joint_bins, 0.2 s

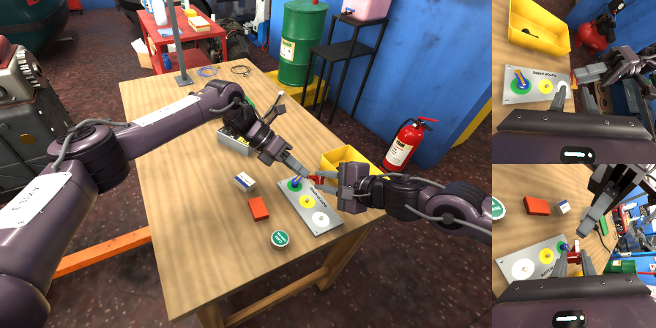R joints 75 60 -94 108 -17 -6 -170, 582 -90 136, 57 63 -53, 60 13 79, 25. L joints 78 21 -79 57 -64 37 -100, 586 -37 153, -15 -81 -56, -71 -31 64, 30. Torso joints 686. Camera 136 15 619, 69 14 -71, 20 -98 0

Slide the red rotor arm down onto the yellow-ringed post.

128 128 128 128 128 128 128 3 125 125 129 129 132 123 131 69 128
